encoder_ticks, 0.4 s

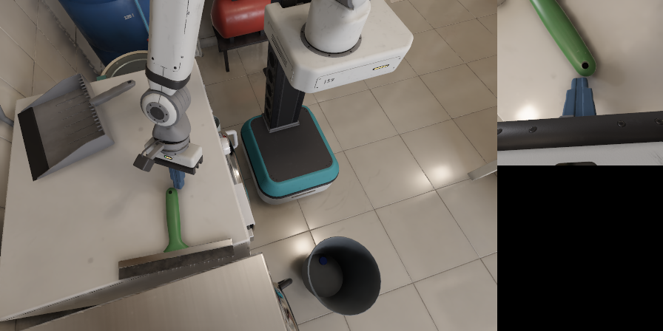R joints 66 41 113 55 13 -84, 323 -495 871, 30 -22 -93, -58 -82 1, 0. Torso joints 546. Camera 577 -385 1436, -40 10 -91, 29 96 -2
2802,2512,3332,2676,2196,1094,0,546

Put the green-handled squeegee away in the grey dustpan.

2806,2492,3269,2512,2307,1129,51,546
